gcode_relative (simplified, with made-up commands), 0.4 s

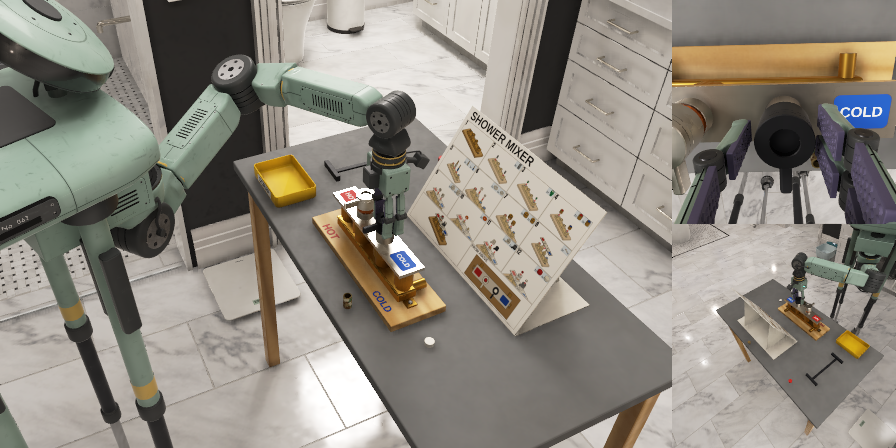R 621 -281 157, 0 0 -100, -36 -93 0, 51. Base. Camera -196 -948 1022, 55 54 -64, 70 -71 0

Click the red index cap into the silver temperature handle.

G91 G1 X0.7 Y-0.6 Z14.1
